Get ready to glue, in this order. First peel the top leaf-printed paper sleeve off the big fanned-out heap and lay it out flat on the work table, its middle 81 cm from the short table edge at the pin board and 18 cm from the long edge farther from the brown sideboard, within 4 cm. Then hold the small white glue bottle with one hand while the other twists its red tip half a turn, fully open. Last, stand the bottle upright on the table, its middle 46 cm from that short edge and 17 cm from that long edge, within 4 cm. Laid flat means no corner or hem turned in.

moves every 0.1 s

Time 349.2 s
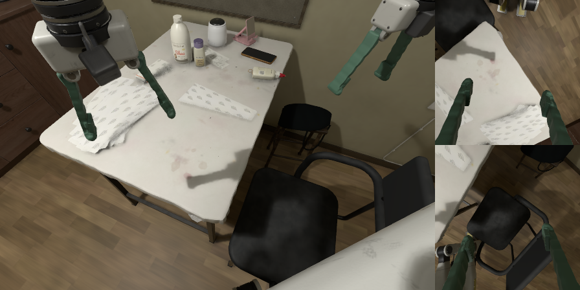C554 R581572346500600500593500536124e631475295 L461568313500600500407500463124e410470261

R500500500500500500476 L500500500500500500460
L500500500500497498460
L500499500501493496460
L499499500502489493460e473516502
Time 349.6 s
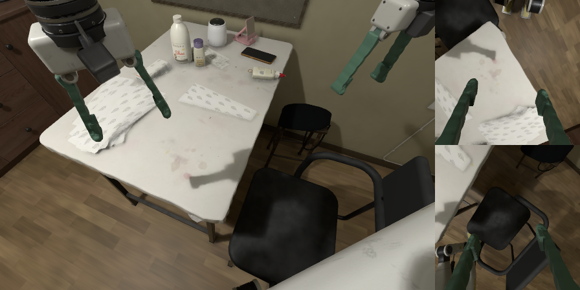C554 R581572346500600500593500536100e631475295 L461568313504600502410504457101e407471261

L498499501502486492460
L498499501502484491460
L499498500502484490460
L499498500501485490469e468521496
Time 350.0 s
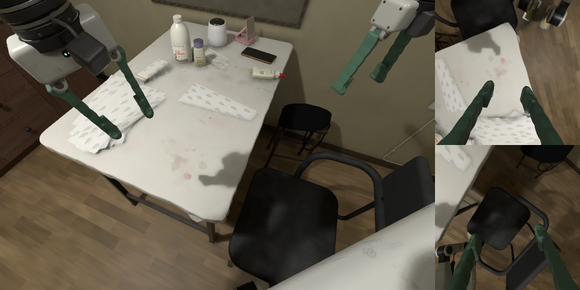C554 R581572346500600500593500536100e631475295 L460567313517598507424518437044e393478259

L499498501500485490500e469527499
L499499501500485490500
L499499501500485490500
L499498500499485489500
